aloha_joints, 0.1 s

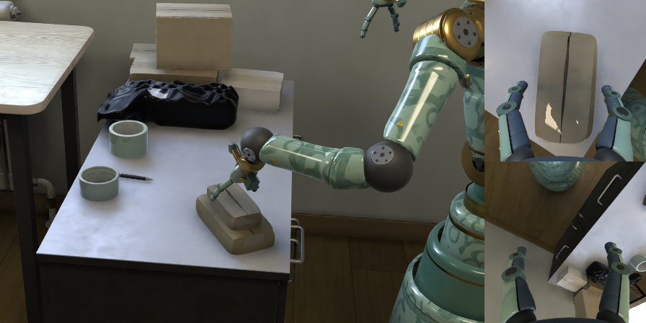R joints 108 11 -85 98 101 -96 -2, 353 54 968, 0 0 -100, 0 100 0, 83, tips 0 -50 96, 0 49 97. L joints -29 42 38 96 68 -60 58, 266 472 710, 50 -4 -87, -8 -100 0, 83, tips 0 47 96, 0 -47 97. Torso joints 294. Camera -876 1205 1502, 74 -48 -47, -53 -85 5
[-0.503, 0.737, 0.667, 1.677, 1.185, -1.052, 1.011, 1.00, 0.000, 0.047, 0.096, 0.000, -0.047, 0.097, 1.877, 0.200, -1.475, 1.719, 1.770, -1.674, -0.034, 1.00, 0.000, -0.050, 0.096, 0.000, 0.049, 0.097, 0.294]

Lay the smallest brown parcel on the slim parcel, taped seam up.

[-0.594, 0.731, 0.786, 1.847, 1.190, -1.142, 1.111, 1.00, 0.000, 0.049, 0.096, 0.000, -0.049, 0.097, 1.877, 0.200, -1.475, 1.719, 1.770, -1.674, -0.034, 1.00, 0.000, -0.049, 0.096, 0.000, 0.049, 0.097, 0.294]
